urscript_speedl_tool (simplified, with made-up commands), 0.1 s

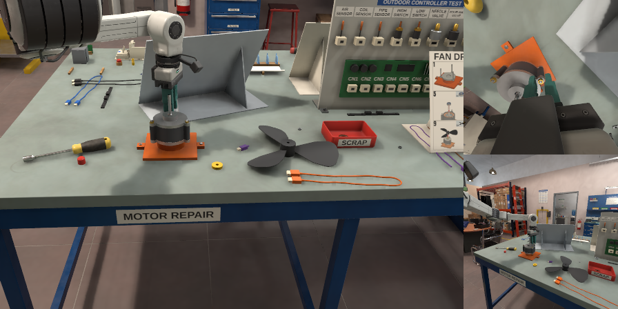R -158 491 1101, 0 100 0, 22 0 98, 19. Base. Camera 1479, 2 51 86, 100 -4 0

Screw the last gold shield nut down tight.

speedl(in_tool([0.000, 0.000, 0.000, 0.00, 0.00, 0.00]), a=5)
rq_move(255)
set_base([0.000, 0.000, 0.00])
